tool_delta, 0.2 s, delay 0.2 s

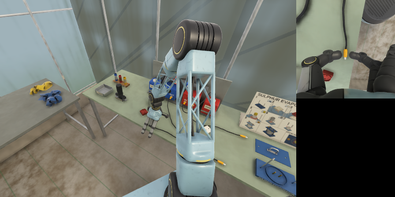R 52 806 625, -1 100 -2, -53 -2 -85, 19, tips 0 -23 158, 30 125 157, 0 20 160, -30 122 159. Base. Head -23 41. Camera 1704, 0 65 76, 100 0 0

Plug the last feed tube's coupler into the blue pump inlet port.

R502498538500500497499t500500500i500500500m500500500r500504497 B500500500
